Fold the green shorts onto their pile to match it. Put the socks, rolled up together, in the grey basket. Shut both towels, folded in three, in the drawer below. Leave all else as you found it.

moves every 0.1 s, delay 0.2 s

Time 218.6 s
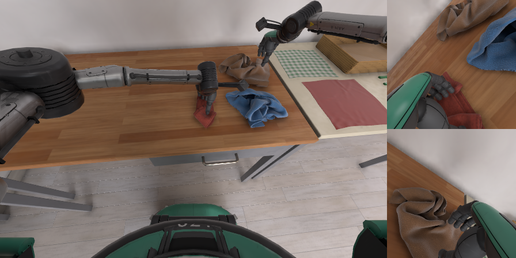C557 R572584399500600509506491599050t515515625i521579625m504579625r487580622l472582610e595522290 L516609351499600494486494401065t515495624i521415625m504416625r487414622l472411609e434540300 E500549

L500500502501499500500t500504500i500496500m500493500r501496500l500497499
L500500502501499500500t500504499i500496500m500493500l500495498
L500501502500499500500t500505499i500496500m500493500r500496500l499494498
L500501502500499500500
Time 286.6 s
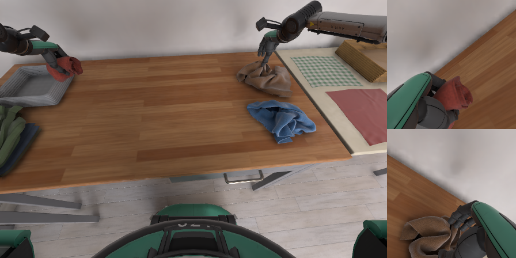C557 R572584399500600509506491599050t515515625i521579625m504579625r487580622l472582610e595522290 L379583371500600504509504401012t515461622i521435625m504433624r487437622l472436609e378529260 E500549

B501507500
B501508500
B501509500
B501510500
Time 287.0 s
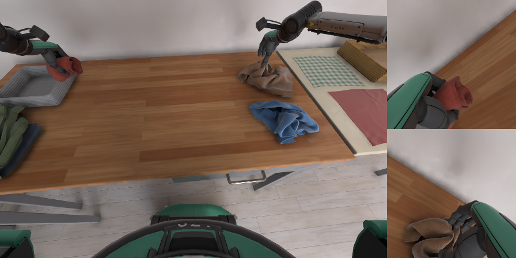C557 R572584399500600509506491599050t515515625i521579625m504579625r487580622l472582610e595522290 L379583371500600504509504401012t515461622i521435625m504433624r487437622l472436609e378529260 E500549

B502510500
B502510500
B501510500
B501510500
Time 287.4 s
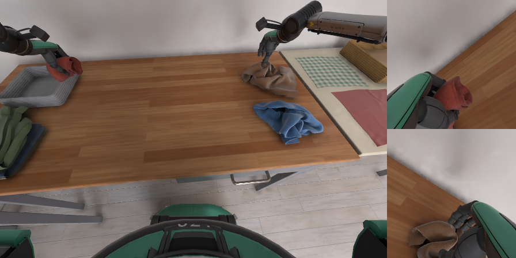C557 R572584399500600509506491599050t515515625i521579625m504579625r487580622l472582610e595522290 L379583371500600504509504401012t515461622i521435625m504433624r487437622l472436609e379529261 E500549

B502510500
B502510500
B501510500
B501509500
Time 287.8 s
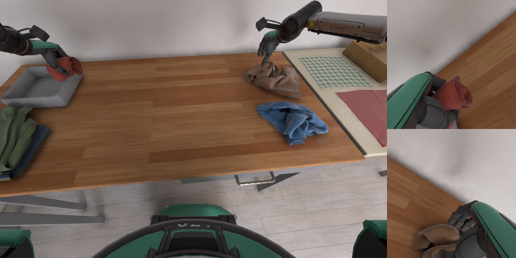C557 R572584399500600509506491599050t515515625i521579625m504579625r487580622l472582610e595522291 L379583371500600504509504401012t515461622i521435625m504433624r487437622l472436609e378530261 E500549

B501507500
B501506500
B501506500
B501504500
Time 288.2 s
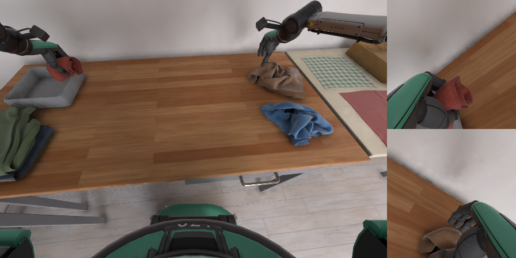C557 R572584399500600509506491599050t515515625i521579625m504579625r487580622l472582610e595522290 L379583371500600504509504401012t515461622i521435625m504433624r487437622l472436609e379529261 E500549

B500503500
hold
hold
B500501500
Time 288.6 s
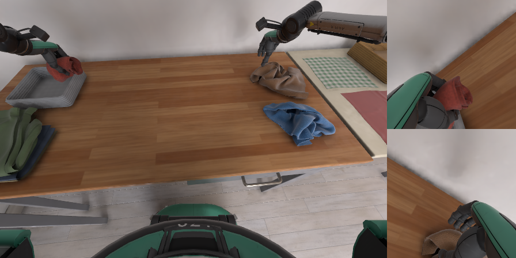C557 R572584399500600509506491599050t515515625i521579625m504579625r487580622l472582610e595522290 L379583371500600504509504401012t515461622i521435625m504433624r487437622l472436609e379529260 E500549

B501503500
B501504500
B501505500
B501507500
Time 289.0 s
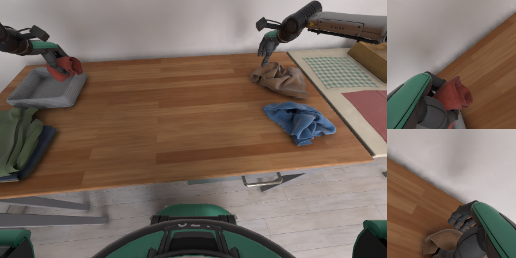C557 R572584399500600509506491599050t515515625i521579625m504579625r487580622l472582610e595522290 L379583371500600504509504401012t515461622i521435625m504433624r487437622l472436609e378529261 E500549

B501508500
B501509500
B501510500
B501510500
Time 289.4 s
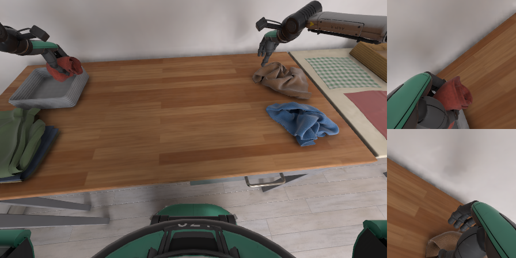C557 R572584399500600509506491599050t515515625i521579625m504579625r487580622l472582610e595522290 L379583371500600504509504401012t515461622i521435625m504433624r487437622l472436609e378529260 E500549

B502510500
B502510500
B501511500
B501510500
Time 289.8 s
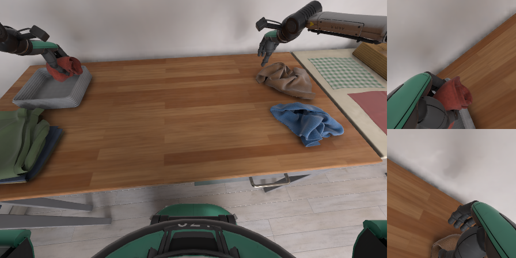C557 R572584399500600509506491599050t515515625i521579625m504579625r487580622l472582610e595522290 L379583371500600504509504401012t515461622i521435625m504433624r487437622l472436609e379529261 E500549

B502510500
B501509500
B501508500
B501506500
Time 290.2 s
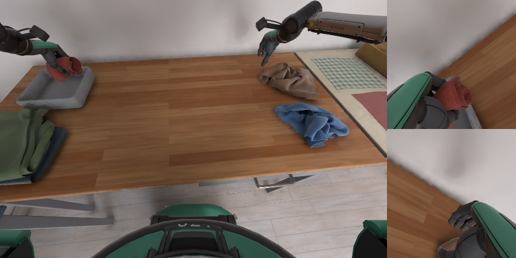C557 R572584399500600509506491599050t515515625i521579625m504579625r487580622l472582610e595522290 L379583371500600504509504401012t515461622i521435625m504433624r487437622l472436609e378530261 E500549

B501505500
B500504500
B500503500
hold
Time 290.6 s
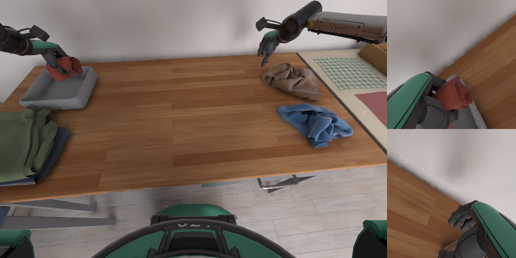C557 R572584399500600509506491599050t515515625i521579625m504579625r487580622l472582610e595522290 L379583371500600504509504401012t515461622i521435625m504433624r487437622l472436609e379529260 E500549

B501501500
B501502500
B500503500
B500504500
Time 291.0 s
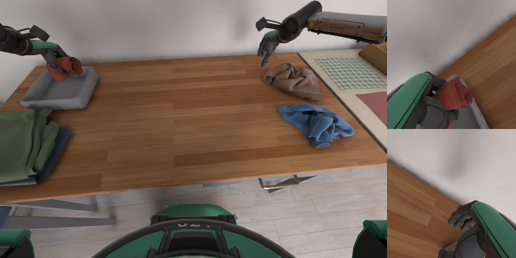C557 R572584399500600509506491599050t515515625i521579625m504579625r487580622l472582610e595522290 L379583371500600504509504401012t515461622i521435625m504433624r487437622l472436609e378530261 E500549

B501506500
B501507500
B501508500
B501509500
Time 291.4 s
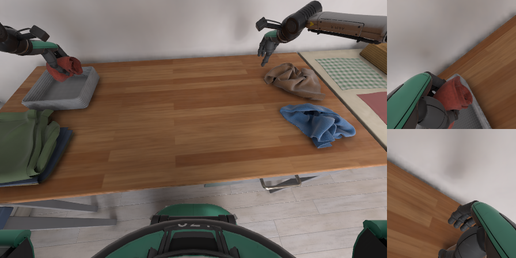C557 R572584399500600509506491599050t515515625i521579625m504579625r487580622l472582610e595522290 L379583371500600504509504401012t515461622i521435625m504433624r487437622l472436609e378530261 E500549

B502510500
B502510500
B501510500
B501511500
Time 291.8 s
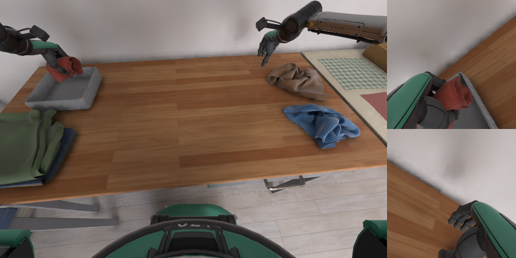C557 R572584399500600509506491599050t515515625i521579625m504579625r487580622l472582610e595522290 L379583371500600504509504401012t515461622i521435625m504433624r487437622l472436609e378529261 E500549

B502511500
B502510500
B501509500
B501508500
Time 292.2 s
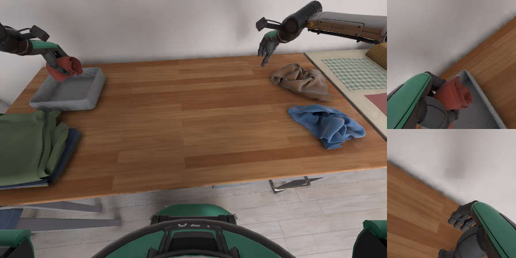C557 R572584399500600509506491599050t515515625i521579625m504579625r487580622l472582610e595522290 L379583371500600504509504401012t515461622i521435625m504433624r487437622l472436609e378530261 E500549

B501507500
B501506500
B500505500
B500504500
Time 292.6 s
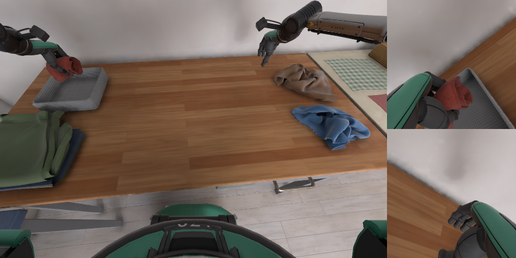C557 R572584399500600509506491599050t515515625i521579625m504579625r487580622l472582610e595522290 L379583371500600504509504401012t515461622i521435625m504433624r487437622l472436609e379529261 E500549

hold
hold
B501502500
B501505500
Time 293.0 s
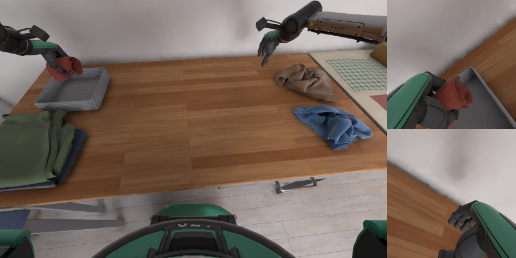C557 R572584399500600509506491599050t515515625i521579625m504579625r487580622l472582610e595522290 L379583371500600504509504401012t515461622i521435625m504433624r487437622l472436609e379529261 E500549

B501507500
B501508500
B501509500
B501509500
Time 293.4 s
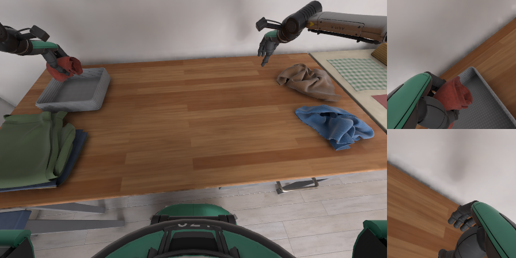C557 R572584399500600509506491599050t515515625i521579625m504579625r487580622l472582610e595522290 L379583371500600504509504401012t515461622i521435625m504433624r487437622l472436609e378529260 E500549

B501508500
B501507500
B501505500
B501503500
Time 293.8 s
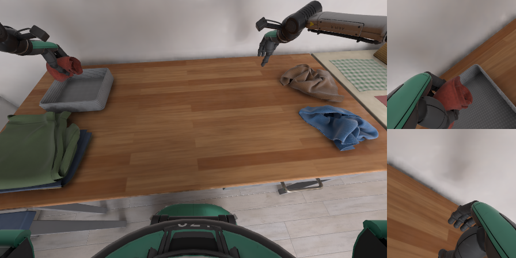C557 R572584399500600509506491599050t515515625i521579625m504579625r487580622l472582610e595522290 L379583371500600504509504401012t515461622i521435625m504433624r487437622l472436609e379529260 E500549

hold
hold
hold
hold
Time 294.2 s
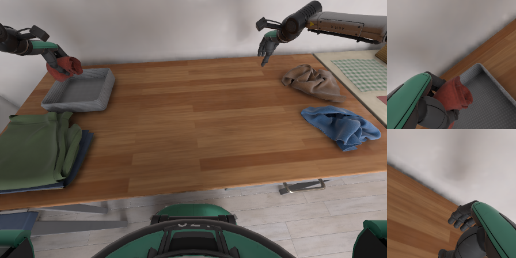C557 R572584399500600509506491599050t515515625i521579625m504579625r487580622l472582610e595522290 L379583371500600504509504401012t515461622i521435625m504433624r487437622l472436609e379529260 E500549

hold
L500503500
L500507500
L500513501499500500500
